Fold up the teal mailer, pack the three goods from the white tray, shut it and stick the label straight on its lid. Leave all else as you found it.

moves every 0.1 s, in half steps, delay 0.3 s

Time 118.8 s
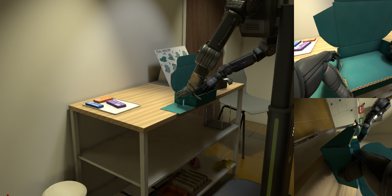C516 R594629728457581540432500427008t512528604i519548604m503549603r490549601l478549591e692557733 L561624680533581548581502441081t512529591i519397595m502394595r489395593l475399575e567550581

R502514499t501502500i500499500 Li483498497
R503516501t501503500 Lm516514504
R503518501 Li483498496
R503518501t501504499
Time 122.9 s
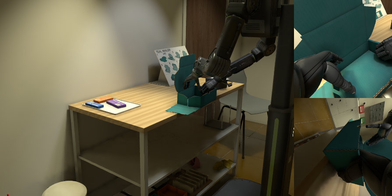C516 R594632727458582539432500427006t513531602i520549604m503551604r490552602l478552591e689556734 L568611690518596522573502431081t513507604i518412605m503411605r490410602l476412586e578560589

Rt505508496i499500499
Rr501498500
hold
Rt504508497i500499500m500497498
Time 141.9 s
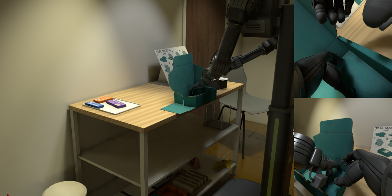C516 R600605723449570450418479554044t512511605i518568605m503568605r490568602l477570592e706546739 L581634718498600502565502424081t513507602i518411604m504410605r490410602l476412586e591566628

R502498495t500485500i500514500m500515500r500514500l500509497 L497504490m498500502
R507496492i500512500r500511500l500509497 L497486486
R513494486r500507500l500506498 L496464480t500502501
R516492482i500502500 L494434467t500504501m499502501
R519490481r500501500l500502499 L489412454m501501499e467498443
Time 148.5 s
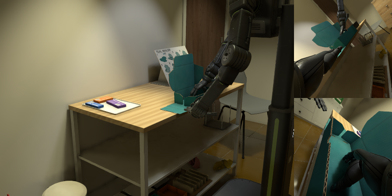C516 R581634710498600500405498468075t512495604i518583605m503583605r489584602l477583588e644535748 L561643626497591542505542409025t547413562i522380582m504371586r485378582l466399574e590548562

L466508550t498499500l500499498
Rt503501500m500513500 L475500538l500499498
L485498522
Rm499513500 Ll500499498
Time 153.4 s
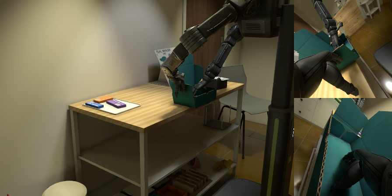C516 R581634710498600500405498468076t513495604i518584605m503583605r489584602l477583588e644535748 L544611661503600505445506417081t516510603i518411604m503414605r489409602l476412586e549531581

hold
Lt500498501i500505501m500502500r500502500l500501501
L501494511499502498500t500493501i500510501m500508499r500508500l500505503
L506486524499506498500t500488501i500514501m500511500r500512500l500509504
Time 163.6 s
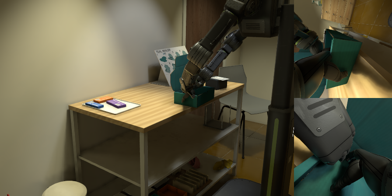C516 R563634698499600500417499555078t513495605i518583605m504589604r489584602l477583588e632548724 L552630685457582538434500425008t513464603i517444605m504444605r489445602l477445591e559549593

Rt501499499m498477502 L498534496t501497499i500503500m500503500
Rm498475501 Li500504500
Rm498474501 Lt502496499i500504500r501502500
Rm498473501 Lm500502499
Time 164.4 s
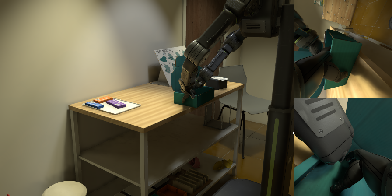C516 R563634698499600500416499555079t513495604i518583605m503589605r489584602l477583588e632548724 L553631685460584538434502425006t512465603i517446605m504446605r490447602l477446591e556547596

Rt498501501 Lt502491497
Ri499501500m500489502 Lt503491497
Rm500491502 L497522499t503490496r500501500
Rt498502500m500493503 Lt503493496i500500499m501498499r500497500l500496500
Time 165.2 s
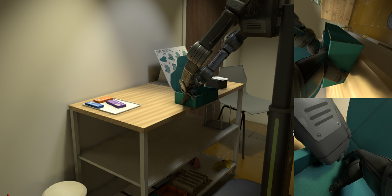C516 R564634698499600500417499555072t514494605i517584605m503574604r489584602l477583588e632548724 L553632685458583536434500425006t513466603i517448604m504447605r490447601l477445591e558549596

Rt498501499m500502503 L500502500t498508501r500497500l500497500
Rm500505503 L498492501
Rm500507503 L498480501504504503500
Rm501509504 L499464503499504498500
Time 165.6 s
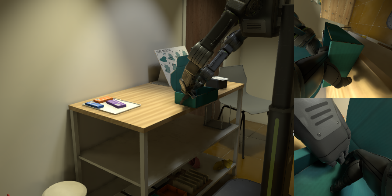C516 R564633698499600501417498556072t513495605i517584605m503574605r489584602l477583588e633548724 L553632685457583536435499424042t514486604i518431605m504432605r490432602l477433592e559550595

Rt500501500m501512503 L500446504493504490500
Rm501514503 L498434505485504481500e467466493
Rm501516503 L496424505479504473500
Rt501500501m502518503 L491426505477500467500
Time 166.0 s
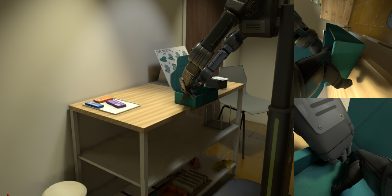C516 R564634698499600501417498556071t511495604i517584605m503573604r489584602l477583588e633548725 L552629684457583537434499425044t513489605i517432606m503432606r490432602l477431592e560550592

Rm502519502 L487438500483494464500
Rm502520502 L478454494489486463500
Rt501500500m502521501 L473472487496478463500
Rm502522500 L468482483501472463500
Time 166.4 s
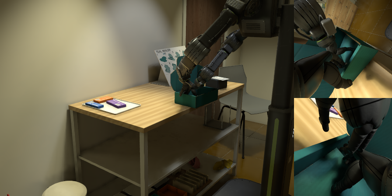C516 R564634698499600501417499556071t511496604i517584605m503575605r489584602l477583588e633548725 L553617685469591528432500426044t513489605i517432606m503432606r490432602l477431592e554544591

Rt502499500m502523499 L467488481502468462500
Rt502498500m502524499 L468490483503468464500
Rm502524499 L467492481503468464500
Rm503525498 L465492482503468464500
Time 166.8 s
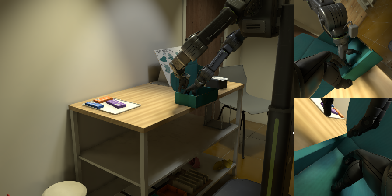C516 R564633698499600501417498556071t512496605i517584605m503576605r489584602l477583588e633548725 L550610682487597522442510419044t513489605i517432606m503432606r490432602l477431592e551540590

Rm503526498 L465492482503468464500
Rt501498499m503526497 L465492482503468464500
Rm502524497 L467492481503468464500
L467492481503468464500
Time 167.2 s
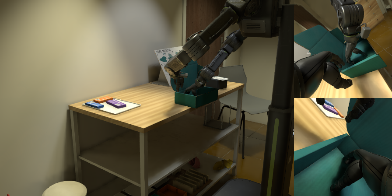C516 R565634698499600501417499556072t513496605i517584605m503577605r489584602l477583588e633548725 L545608679504597523462522410044t513489605i517432606m503432606r490432602l477431592e553540586

Ri501499500m501516498 L469492480503468464500
L469492480502468465500
Rt502499500m500513499 L469492480502468465500
Rm500512499 L467492481502468465500
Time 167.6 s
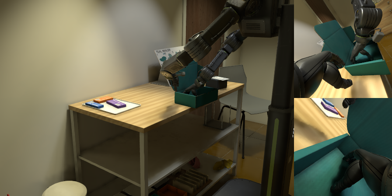C516 R564634698499600500417499556078t512495604i517584605m504587604r489584602l477583588e633548725 L540606675520594527485530406044t513489605i517432606m503432606r490432602l477431592e554540583

Rm500512500 L467492481503468464500
Rm500511500 L467492481503468464500
Rm500510500 L470492482503468464500
Rm499509500 L470494482502468467500
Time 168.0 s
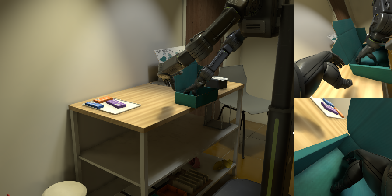C516 R564634698499600500417499556078t512495604i518584605m504588604r489584602l477583588e633548725 L536604672533588533510532406044t513489605i517432606m503432606r490432602l477431592e555539581

Rt503499501m499509501 L470494482502470467500
Rm499508501 L475494484503474471500
Rm499507501 L480496488503480476500
Rt503500500 L485498494500486484500
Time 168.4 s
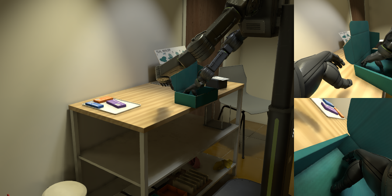C516 R564634698499600501417499556078t512495604i518583605m504588605r489584602l477583588e633548725 L531602668544579542534529410044t513489605i517432606m503432606r490432602l477431592e557539579

Rm499506501
Rm499505501
Rt503501500
Rm499504501 L498502505500500500500
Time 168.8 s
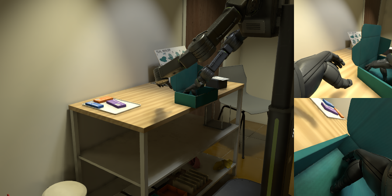C516 R564634698498600501417498556078t512494605i518583605m504587605r489584602l477583588e633548725 L528601665549572550549524416044t513489605i517432606m503432606r490432602l477431592e558539577

hold
Rt503502501m499503502 L496504509
Rm499502502 L488508516
Rm499501502 L476516531
Rt503503501 L463526550
Rm499500502 L459532568
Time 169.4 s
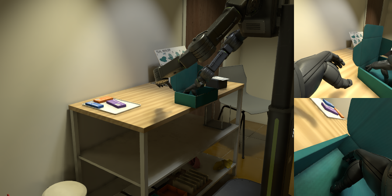C516 R564634698498600501417498555079t513494604i518583605m503587605r489584602l477583588e633548725 L528601666549571550551523417044t513489605i517432606m503432606r490432602l477431592e558539577

L472534579
Rm499499502 L496532582
L527528574
Rm499498502 L550522562
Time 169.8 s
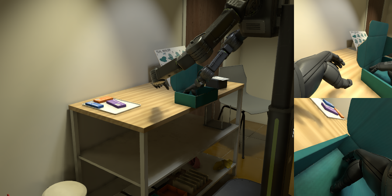C516 R564634698498600501417498555078t513494605i518583605m503587605r489584602l477583588e633548725 L523604672550571550551524417044t513489605i517432606m503432606r490432602l477431592e556543586

Rt502504500 L562518546
Rm500497502 L556512531
L543510520
Rt502505501m499496503 L528506510
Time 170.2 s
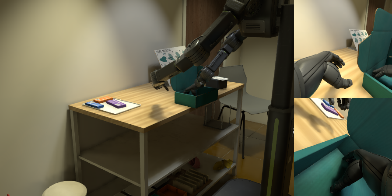C516 R564634698498600501417498555078t513494604i518583605m503586605r489584602l477583588e633548725 L526609685550571550550523417044t513489605i517432606m503432606r490432602l477431592e556547596

L520504496
Rm499495503 L519504481
Rt502505502 L527504470499498498500
Rt502506502m499495503 L536506467498496496500
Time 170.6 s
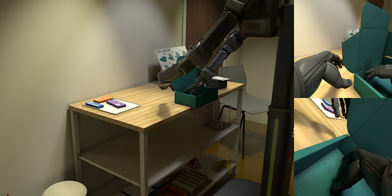C516 R564634698498600501417498555079t513494604i518583605m504586605r489584602l477583588e633548724 L534610688549571550551523417044t513489605i517432606m503432606r490432602l477431592e558549595

Rm500494502 L543506470498496496500
L544508476498496496500
L537508484498498496500i501503500
Rm500493502 L528506494498498496500i501505500
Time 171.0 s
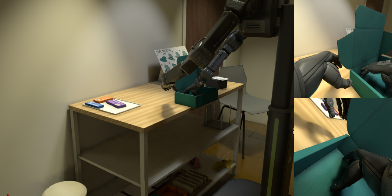C516 R564634698498600501417498555078t513494605i518583605m503586605r489584602l477583588e633548725 L538611684549571550552523418045t513489605i517431606m503432606r490432602l477431592e560548589

Rt501506501 Li502506500
Rm500492502 Li502507500
Li502508499
Rm500491502 Li501508499
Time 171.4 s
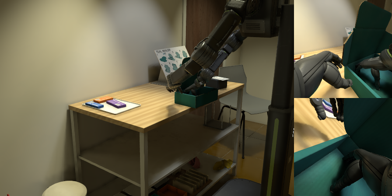C516 R564634698498600501417498555077t513495605i518583605m503586605r489584602l477583588e633548725 L545612680549571551554521419046t513489605i517428606m503432606r490432602l477431592e562548583

Rt501506501 Li501508499
hold
Rm500490502 L507502505i500507500
Rm500490501 L518500508499498498500
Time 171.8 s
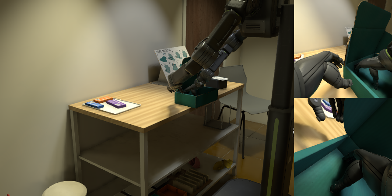C516 R564634698498600501417498555077t513494604i518583605m503586605r489584602l477583588e633548725 L546612680549571551555521419045t513489605i518431605m503432606r490432602l477431592e562547583

L530496518500494500500i500507500
Rm500489501 L538490532504488500500
L538482550511480503500
Rt501507501m500488501 L530480563516474505500
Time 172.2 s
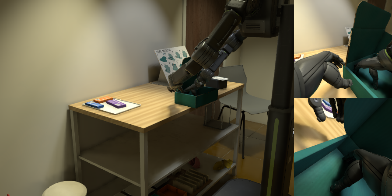C516 R564634698498600501417498555077t513494604i518583605m503586605r489584602l477583588e633548724 L546612680549571551555521419044t513489605i518433605m503432606r490432602l477431592e562547583

L516482564517472507500i501501500
L505488559517476507500i501498500
Rm500487502 L497492545512484505500i501496500
Li501494501
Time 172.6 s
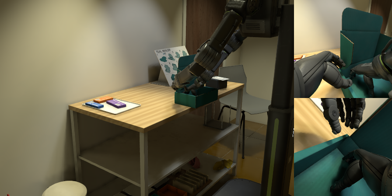C516 R564634698498600501417498555078t513494604i518583605m503586605r489584602l477583588e633548725 L552609687542569559563525426041t513489605i517439605m503432606r490432602l477431592e566550582

L497500506500500500500i501493501
Rt500508501m500486502 L499502485494510497500i501493501
L508502459488516495500i500493500
Rt500509502 L521498434485522494500i500494500
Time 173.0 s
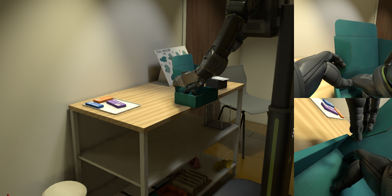C516 R564634698499600501417498555078t513494604i518583605m503585604r489584602l477583588e633548724 L552607694533565568569532436041t513489605i518438605m503433605r490432602l477431592e574557586

L533494423485520494500e469444439
Ri500501500m500486503 L538490427488518495500i500498500e482450442
L533492448491512496500e492464456
Rm500485503 L520494473i499501500
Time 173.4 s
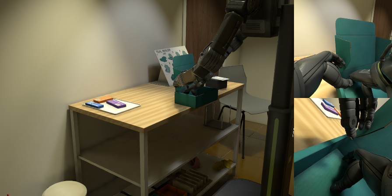C516 R564634698499600501417498555077t513494604i518583605m503585605r489584602l477583588e633548724 L554607688539568562565527429044t513489605i518431605m503432606r490432602l477431592e569551581

L507498492i499502500
Rm500485502 Li500503500
Rt500507501 Li500502500
hold
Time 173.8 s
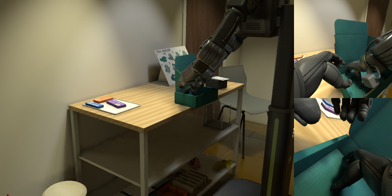C516 R564634698499600501417498555076t513496605i518584605m503585605r489584602l477583588e633548724 L560606677545570555560522423045t513489605i518430605m503432606r490432602l477431592e566544573

R509522504 L498500496
R511518503494504494500t500506501m500485501 L496496484
R508514507494506494500 L490492465498502501500
R502510512494508494500t499505501 L485488442498502505500
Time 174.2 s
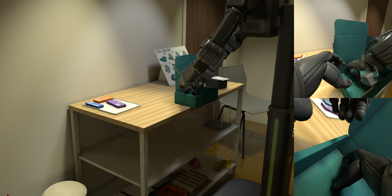C516 R564634698498600501417498555076t513496605i518584605m503584605r489584602l477583588e633548724 L560606677546570555560521423044t513489605i518432605m503432606r490432602l477431592e566544573

R492508523496506493500 L481484428494504515500
R478508535t500503500 L481482426490508524500
R466510546t500501500 L477482433488510532500
R459510550495502496500t501499500m499494501e475486488 L475484441486514537500
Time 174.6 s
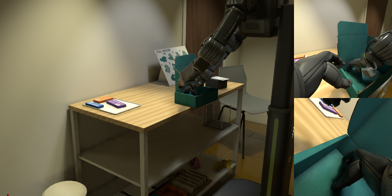C516 R563633699499600500418499558071t512499605i518584605m505581606r490583602l477583588e633548725 L558604670545571554559522422044t513489605i518432605m503432606r490432602l477431592e567542569

R458510548t500498500m499496501r500503499 L475486445483514541500
R460510547t500498500m499498501 L476486447483514544500
R466510541t501498500m499501501r500504499 L477488449483514544500
R478510530t501498499m499503500r500504499e493506479 L479490452483514541500
